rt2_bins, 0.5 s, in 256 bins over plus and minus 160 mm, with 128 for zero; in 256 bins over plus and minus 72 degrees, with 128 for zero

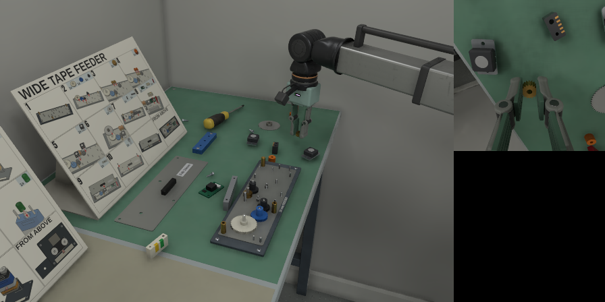R 749 -329 50, 0 0 -100, 94 -34 0, 15. Base. Camera 578 673 561, 30 -81 -50, -94 -35 0

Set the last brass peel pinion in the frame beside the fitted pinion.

0 143 217 134 128 128 135 229 128 128 128
